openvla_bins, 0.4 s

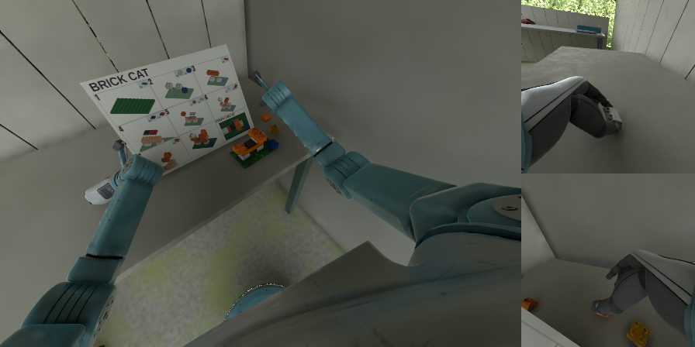R 32 -288 691, -47 -5 88, 77 -52 38, 34, tips 15 13 125, 15 81 126, 6 43 74. L -473 47 540, -55 0 84, 66 -61 43, 15, tips 16 -25 124, 16 -66 125, 7 -44 66. Base. Camera 486, 0 -58 -81

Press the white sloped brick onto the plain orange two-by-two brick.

128 128 128 128 128 128 90 128 128 128 128 128 128 128 128 128 156 120 105 128 141 146 0 128 128 128 128 128 128 128 128 127 128 128 128
